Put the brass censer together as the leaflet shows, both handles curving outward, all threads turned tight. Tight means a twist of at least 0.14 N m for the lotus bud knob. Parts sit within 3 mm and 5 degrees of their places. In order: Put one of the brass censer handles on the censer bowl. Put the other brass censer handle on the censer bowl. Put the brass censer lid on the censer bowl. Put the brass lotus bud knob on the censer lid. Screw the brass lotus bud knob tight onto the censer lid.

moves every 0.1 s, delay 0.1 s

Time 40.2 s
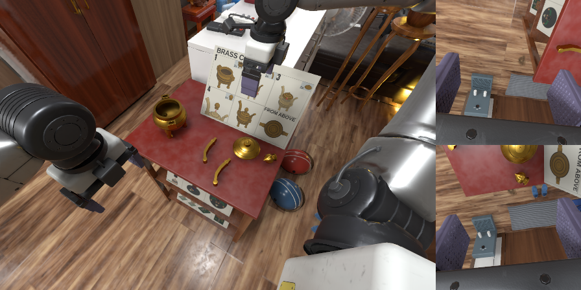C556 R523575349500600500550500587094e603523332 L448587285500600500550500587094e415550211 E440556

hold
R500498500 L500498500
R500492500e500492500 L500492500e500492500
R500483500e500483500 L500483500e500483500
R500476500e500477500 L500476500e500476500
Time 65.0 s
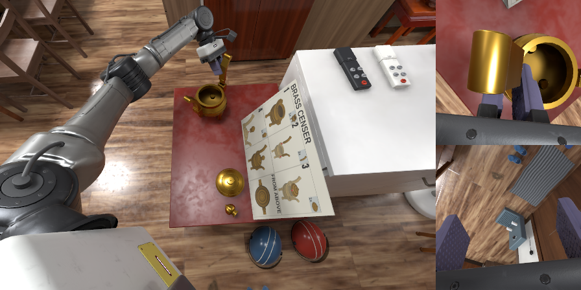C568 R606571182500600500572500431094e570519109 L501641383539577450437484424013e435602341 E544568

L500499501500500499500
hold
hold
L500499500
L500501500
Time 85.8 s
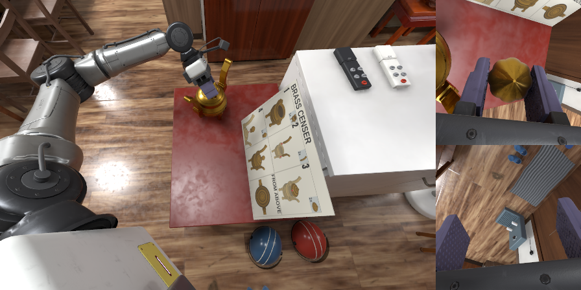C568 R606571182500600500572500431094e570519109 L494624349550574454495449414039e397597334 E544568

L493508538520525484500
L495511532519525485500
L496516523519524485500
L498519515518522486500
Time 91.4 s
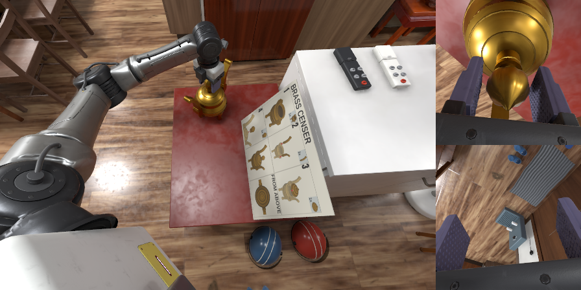C568 R606571182500600500572500431094e570519109 L491639367500600500575500434051e416606337 E544568

hold
L500499499
L500498499500500500460
L500498500500500499460
L500499500500500499460
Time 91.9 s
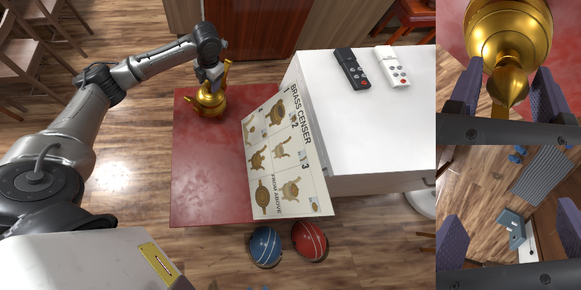C568 R606571182500600500572500431094e570519109 L491638367500600500575500434051e416605337 E544568

L500500500
L500500500500500500460
L500500500500500500460
L500500500500502500500
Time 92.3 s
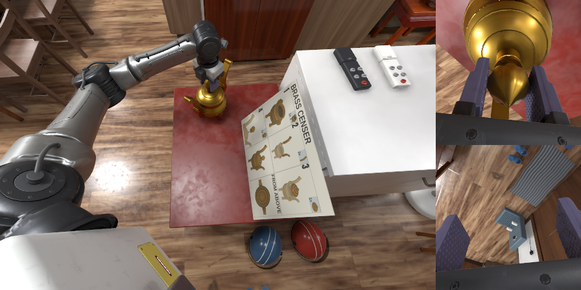C568 R606571182500600500572500431094e570519109 L491638367501600500575500434040e415605337 E544568

L500500500500514500500
L500500500500528500500
L500501500500543501500
L500501500500553501500
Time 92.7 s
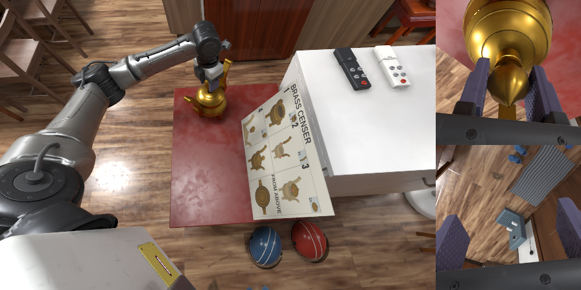C568 R606571182500600500572500431094e570519109 L491638367501600500561500421039e415604337 E544568

L500501500500557500500
L501501500500558500500
L501501500501559500500
L501501500501559500500
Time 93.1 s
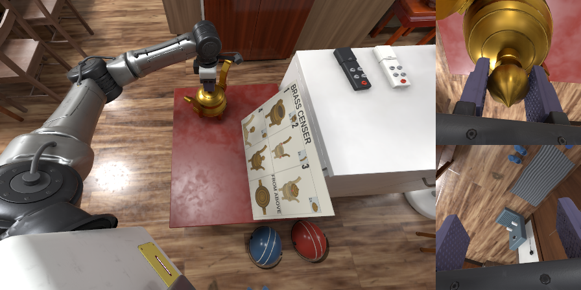C568 R606571182500600500572500431094e570519109 L491638367500600500487500401039e414601339 E544568

L500501500501558500500
L500501500501558500500
L500501499501559500500
L500501499501559500500
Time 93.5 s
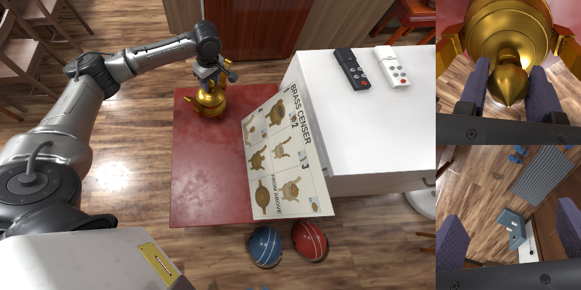C568 R606571182500600500572500431094e570519109 L491638367500600500418500443039e414598340 E544568

L500501499500559499500
L500501499500558499500
L500501500500558499500
L500501500500557499500
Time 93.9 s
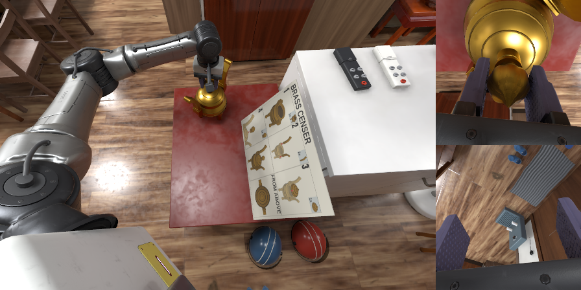C568 R606571182500600500572500431094e570519109 L491638367500600500403500523039e414596340 E544568

L500501500500550499500
L500501500500538499500
L500501500500522499500
hold
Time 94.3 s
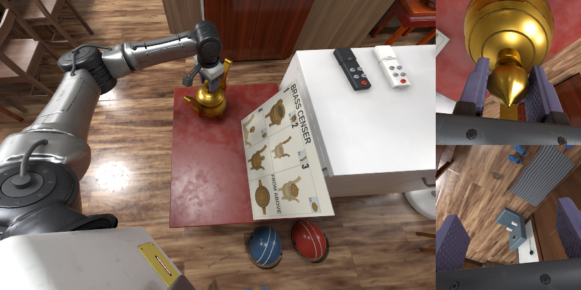C568 R606571182500600500572500431094e570519109 L491638367500600500440500580039e413594341 E544568

hold
hold
L499501500500500499510
hold
hold
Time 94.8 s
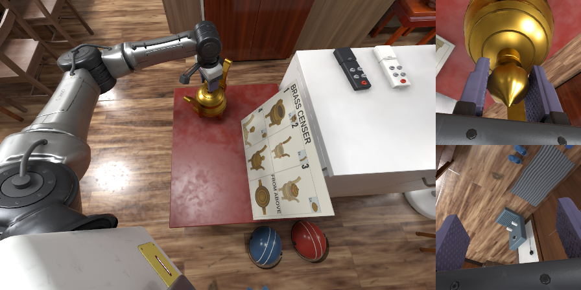C568 R606571182500600500572500431094e570519109 L491638367500600500447500585039e413594341 E544568

hold
L500500500500499500500
L501499500
L501499500500492500500
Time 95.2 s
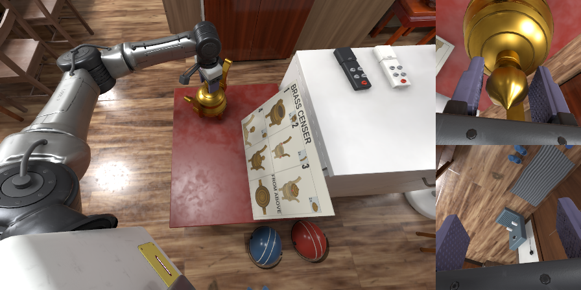C568 R606571182500600500572500431094e570519109 L491639367500600500446500584049e413594341 E544568

L500499500500479500500
L500500500500463500500
L500500500499451500500e500501500
L500500500499444500500
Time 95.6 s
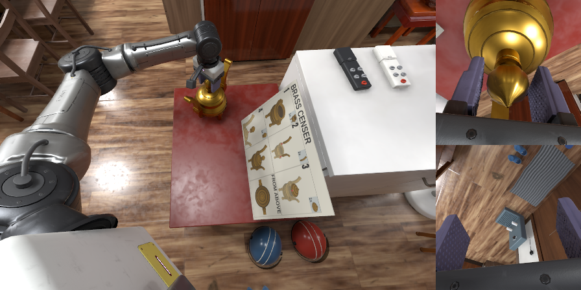C568 R606571182500600500572500431094e570519109 L491638367500600500419500559049e413595341 E544568

L500500500500441500500
L500500500500440500500
L500500499500441500500
L500500500500441500500
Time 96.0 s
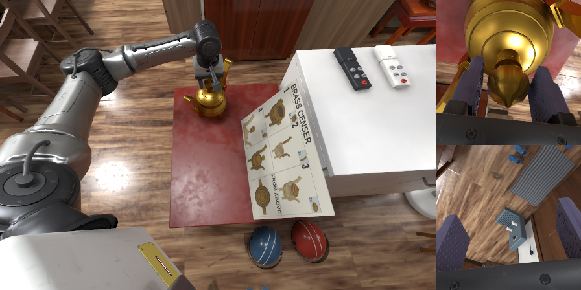C568 R606571182500600500572500431094e570519109 L491638367500600500402500480049e413596340 E544568

L500500500500441500500
L500500500500440500500
L500500500500440501500
L500501500500441501500
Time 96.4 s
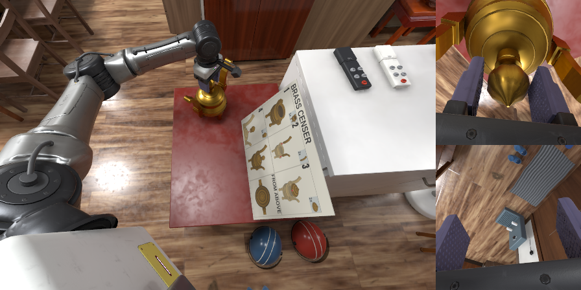C568 R606571182500600500572500431094e570519109 L491638367500600500450500413049e414599339 E544568

L500500500500441500500
L500500500500441500500
L500500500500440500500
L500501500499440500500
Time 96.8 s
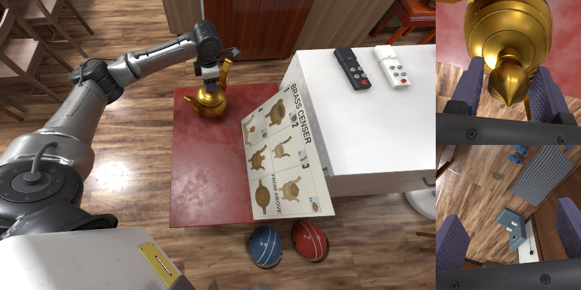C568 R606571182500600500572500431094e570519109 L491638367500600500532500405049e415603338 E544568

L500500500500441500500e502506497
L500500500500441500500
L500499500500440500500
L500500500500440500500e501503499
